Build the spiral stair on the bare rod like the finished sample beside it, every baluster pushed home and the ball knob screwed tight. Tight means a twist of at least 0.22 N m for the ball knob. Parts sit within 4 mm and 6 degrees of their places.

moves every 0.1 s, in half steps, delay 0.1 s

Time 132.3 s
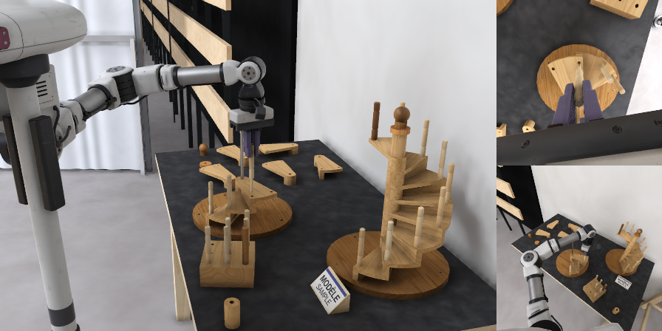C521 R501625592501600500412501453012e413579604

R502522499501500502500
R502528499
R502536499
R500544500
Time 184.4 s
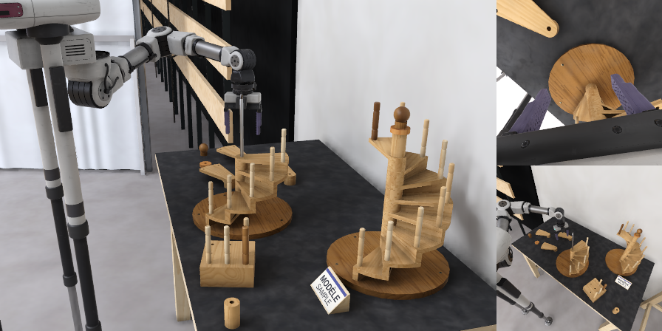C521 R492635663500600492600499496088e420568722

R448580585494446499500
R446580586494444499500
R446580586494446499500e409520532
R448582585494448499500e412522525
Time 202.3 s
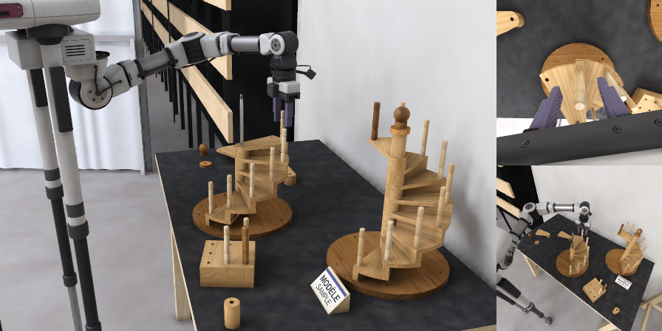C521 R525613629501600500547500412053e456567687

hold
hold
hold
hold
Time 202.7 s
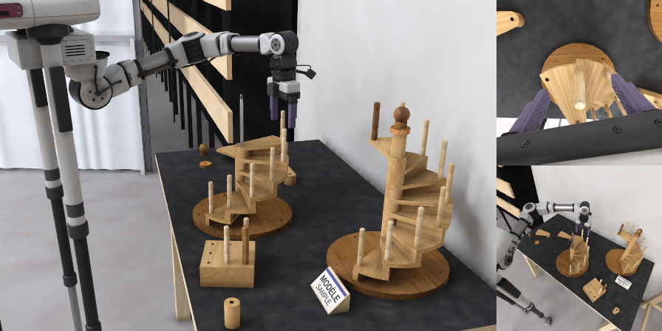C521 R525613629501600500547500412089e456567687

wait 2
R500498500
hold
R500492500
R500464500
R499434506500498500500
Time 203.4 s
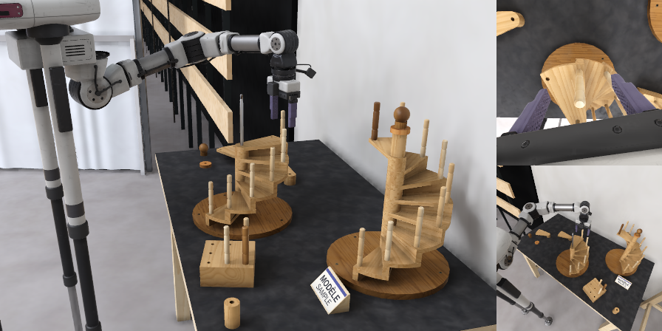C521 R525610629501600500547500412089e456566687

R486424535500488500500
R474438571499476503500
R465468605498464504500
R460496620498458504500
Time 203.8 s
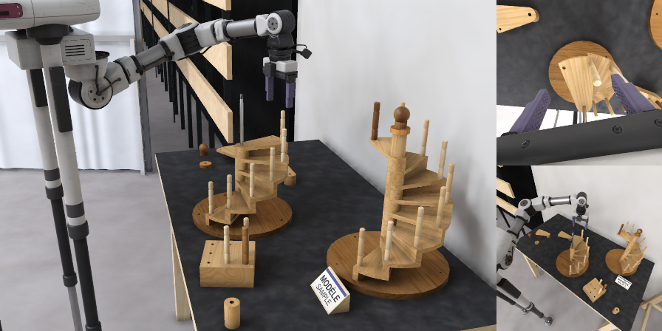C521 R521598641500600500559500419089e449559693

R457522622498454504500e434514587
R459538618496454505500
R461552615495454503500
R463562613495454503500
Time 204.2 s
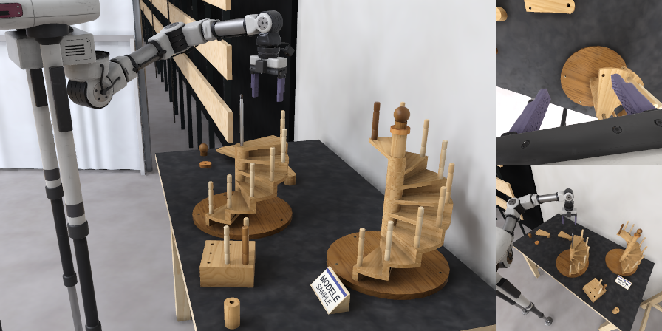C521 R513605665499600497581499442089e436563710

R462568609498454504500
R465570605498454504500
R465574602497456502500
R466574604496456500500
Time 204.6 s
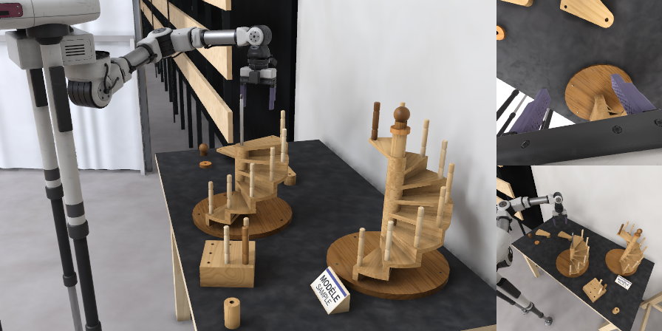C521 R505619687498600494595500470089e422569721

R464576603496456500500
R465576602496456500500
R465576602496456500500e441544530
R466576604496456500500e445544525
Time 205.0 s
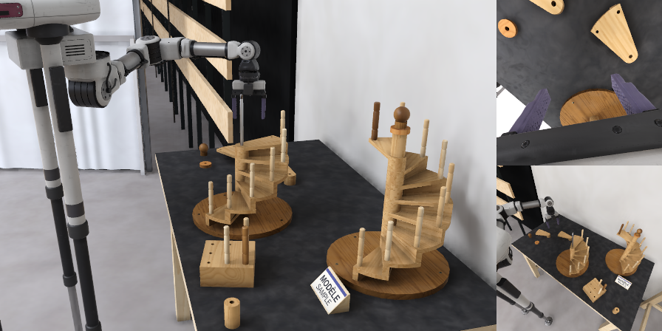C521 R499634707501599490600499500089e409577729

R466576604497456499500e447546522
R466576604497456499500
R466576604497454499500
R467576601496454498500
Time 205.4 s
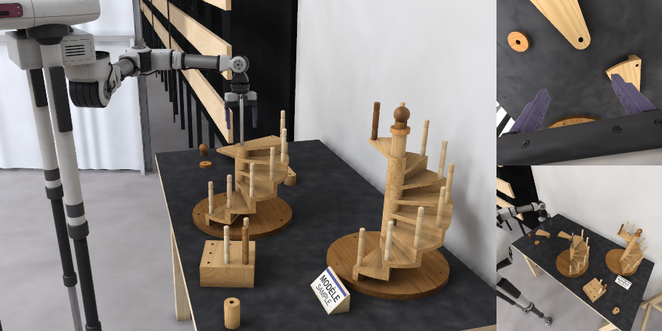C521 R492649728504599488595500531089e399586732

R469578597496458498500
R471578589498462497500
R481576559499474498500
R490568530500488500500
